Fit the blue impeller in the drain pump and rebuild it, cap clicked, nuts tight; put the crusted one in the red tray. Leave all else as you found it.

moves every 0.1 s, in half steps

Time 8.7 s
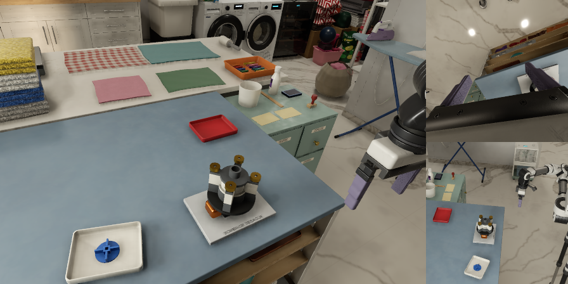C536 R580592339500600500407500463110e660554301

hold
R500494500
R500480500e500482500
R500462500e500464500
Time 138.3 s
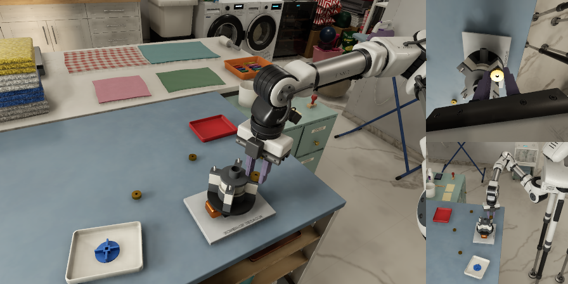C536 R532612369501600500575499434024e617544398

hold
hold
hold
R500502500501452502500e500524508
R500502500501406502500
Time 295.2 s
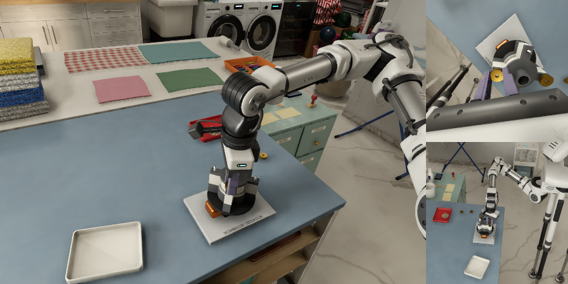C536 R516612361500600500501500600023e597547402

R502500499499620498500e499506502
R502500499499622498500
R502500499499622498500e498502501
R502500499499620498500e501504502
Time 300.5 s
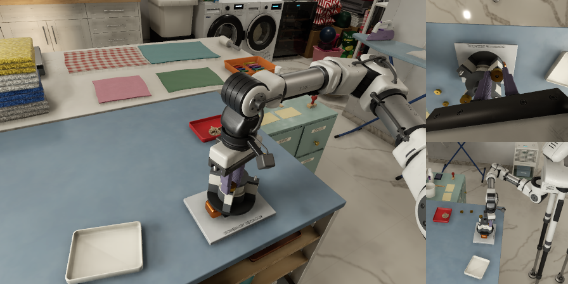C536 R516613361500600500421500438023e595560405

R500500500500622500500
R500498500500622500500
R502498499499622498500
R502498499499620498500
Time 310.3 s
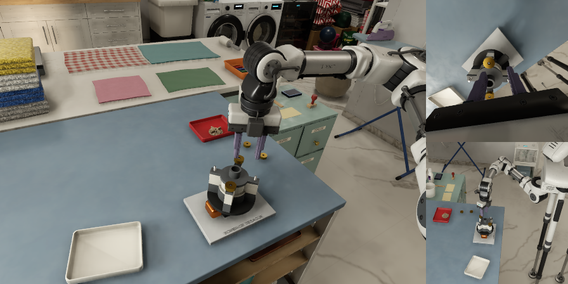C536 R527605383500600500600500507040e614554402

R550504598500412500500
R550504596500412500500
R550510596500410500500e549528490
R550516596500410500500e548510487
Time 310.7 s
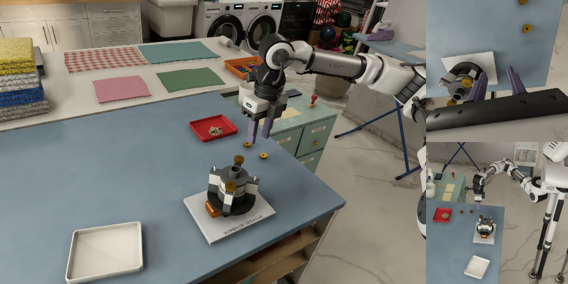C536 R537606403500600499577500564040e626562401

R549526594502410499500e542516488
R546536589502410501500e535528490
R541554582501410502500e526546495
R537568575500410500500
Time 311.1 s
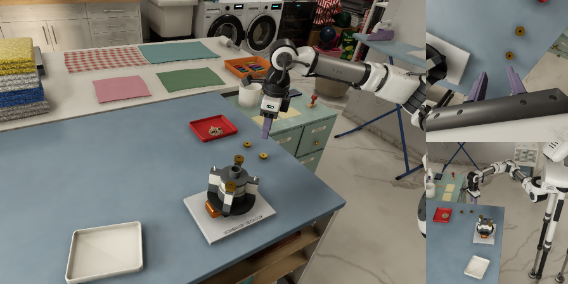C536 R546615421500600499525501597040e633568399

R530582556500410500500
R521588538502410499500
R509578518500410500500
R504560507500416500500
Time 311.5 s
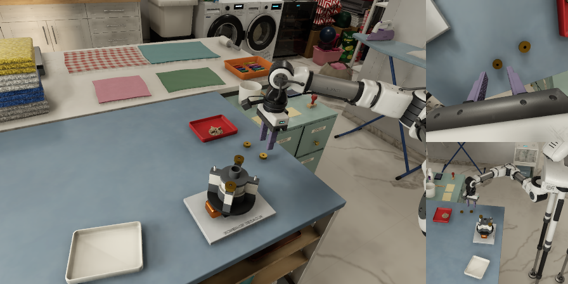C536 R550631428500600499463501593040e635577399

R501532502501446502500
R500512500
hold
R499500498500500500500
R500502500
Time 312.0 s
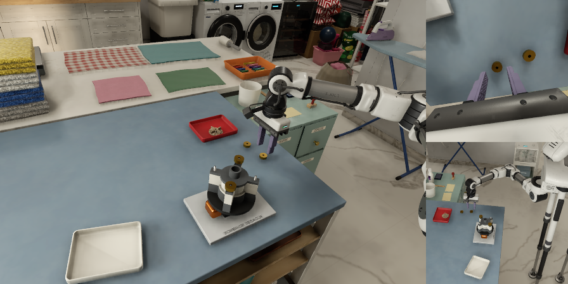C536 R550634428500600500448500586040e636579398

R500512500
R501526498500502500500
R501536498
R500540500
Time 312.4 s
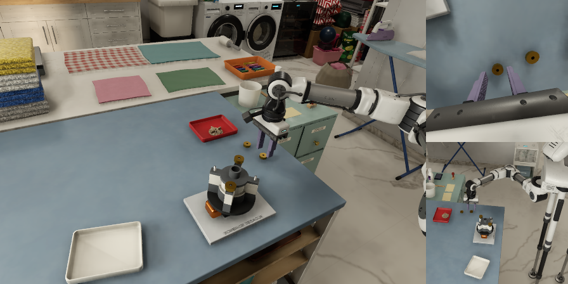C536 R550637428500600500449500586040e636581398

R500536500
R500526500e501522498
R500514500e498512501
Re498506501
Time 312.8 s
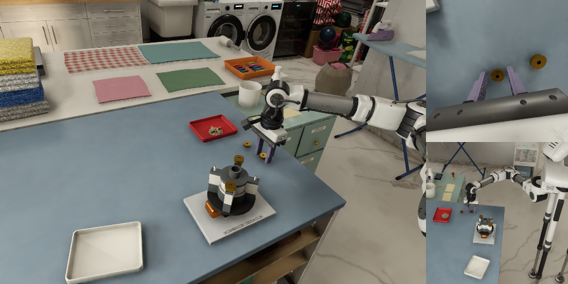C536 R550644428500600500449500586040e636585398

hold
R500498500500502500460
hold
hold
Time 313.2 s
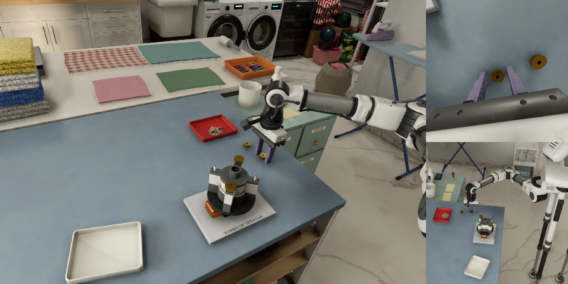C536 R550644428500600500450500586037e636585398

hold
hold
hold
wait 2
R500480500
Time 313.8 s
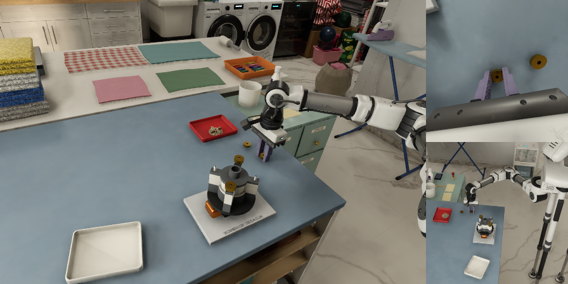C536 R550644428500600500450500586023e636585398

R499456498500494500500
R497426497500464500500
R492404492500432500500
R483392482500412500500
